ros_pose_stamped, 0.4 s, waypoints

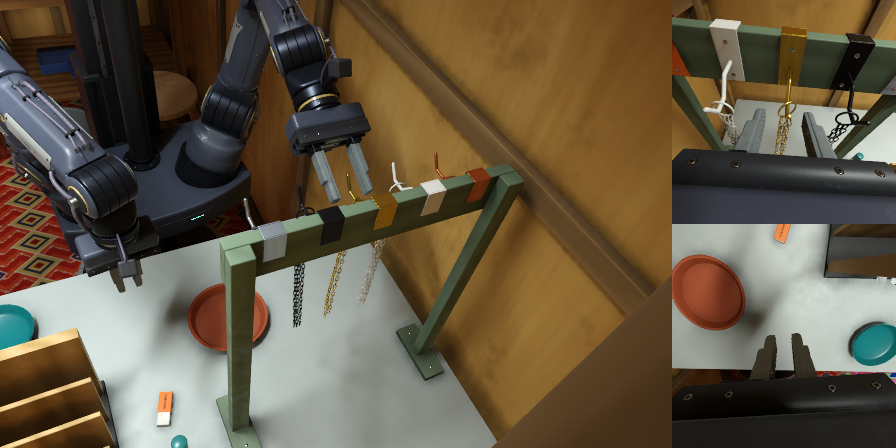R 466 -170 201, 0 0 -100, 0 -100 0, 17. L 629 124 446, 90 -10 -43, -11 -99 0, 42. Camera 1031 -244 973, -50 44 -74, 53 84 14
right_pose: {position: {x: 0.4660, y: -0.1698, z: 0.2009}, orientation: {x: -1.000, y: 0.001, z: 0.000, w: 0.001}}
right_gripper: {position: 0.0170}
left_pose: {position: {x: 0.6290, y: 0.1239, z: 0.4457}, orientation: {x: 0.846, y: -0.044, z: 0.531, w: 0.029}}
left_gripper: {position: 0.0417}

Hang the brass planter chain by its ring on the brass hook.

right_pose: {position: {x: 0.4654, y: -0.1695, z: 0.2013}, orientation: {x: -1.000, y: 0.001, z: 0.000, w: 0.001}}
left_pose: {position: {x: 0.5696, y: 0.1315, z: 0.4626}, orientation: {x: 0.845, y: -0.044, z: 0.532, w: 0.029}}
left_gripper: {position: 0.0597}
